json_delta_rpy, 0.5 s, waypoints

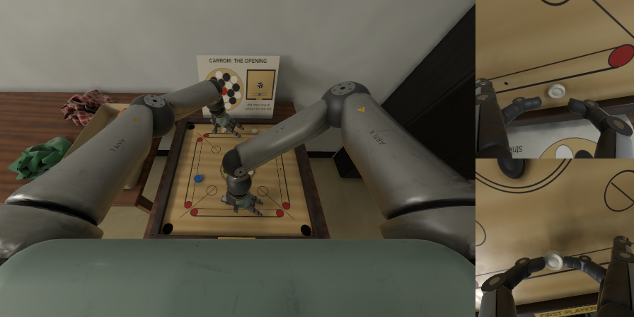R 322 -2 17, 0 0 -100, -17 -98 0, 24, tips 0 -23 129, 23 93 137, 0 19 129, -23 93 137. L 751 77 27, 27 -9 -96, 35 94 1, 37, tips 0 28 129, 23 -99 133, 0 -27 131, -23 -101 130. Base. Head 0 57. Camera 126 0 682, 54 0 -84, 0 -100 0

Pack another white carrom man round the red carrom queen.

{"right": {"position": {"x": 61.7, "y": -10.4, "z": 27.8}, "rotation": {"roll": -2.1, "pitch": 0.2, "yaw": 13.7}, "grip": 0.07, "thumb": {"thumb_x": 0.0, "thumb_y": 5.3, "thumb_z": -2.1}, "index": {"index_x": 0.0, "index_y": -8.8, "index_z": 5.1}, "middle": {"middle_x": 0.0, "middle_y": -6.9, "middle_z": -1.8}, "ring": {"ring_x": 0.0, "ring_y": -6.6, "ring_z": 4.4}}, "left": {"position": {"x": -0.6, "y": -0.3, "z": 0.6}, "grip": 0.29, "thumb": {"thumb_x": 0.0, "thumb_y": -0.1, "thumb_z": 0.1}, "index": {"index_x": 0.0, "index_y": -4.3, "index_z": -4.2}, "middle": {"middle_x": 0.0, "middle_y": -0.1, "middle_z": -0.1}, "ring": {"ring_x": 0.0, "ring_y": -2.0, "ring_z": -1.2}}, "base": {"forward": 0.0, "left": 0.1, "turn_left": 0.0}}
